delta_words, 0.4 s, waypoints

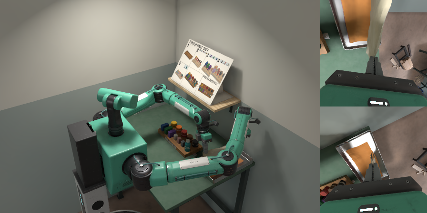R 462 1135 1364, 1 100 -6, 32 -6 -94, 3. L 250 1133 1294, 13 96 -27, 29 -29 -91, 3. Base. Camera 1321, -1 54 84, 100 1 0

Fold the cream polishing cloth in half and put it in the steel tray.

R right 32 up 1 away 12 ccw 10 open 2 L right 46 up 1 near 20 tipnear 4 ccw 10 open 3 B500500500
